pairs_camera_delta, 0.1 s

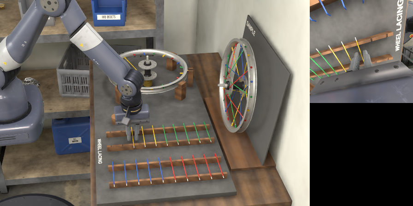R -75 113 1599, 0 78 62, -99 8 -10, 14. Base. Camera 1036, 0 -83 -56

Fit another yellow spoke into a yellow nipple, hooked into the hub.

position x=+0 y=-1 z=+0 rotation rx=+0.0 ry=+0.4 rz=+0.3 grip=-14 | base forward=+0 left=+0 turn_left=+0.0
